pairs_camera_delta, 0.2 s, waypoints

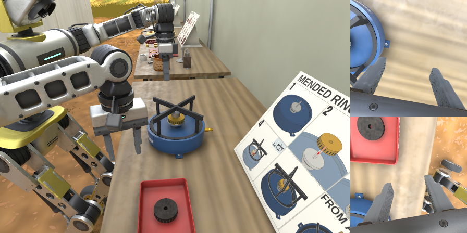R -118 82 500, 0 86 51, -92 20 -34, 50. L -35 -165 818, 1 86 51, -9 -51 86, 70. Base. Camera 458, -1 -86 -51

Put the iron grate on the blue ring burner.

R: position x=+0 y=+0 z=+0 | L: position x=-4 y=-9 z=+13 rotation rx=+0.3 ry=-0.1 rz=+0.3 | base forward=+0 left=+0 turn_left=+0.0
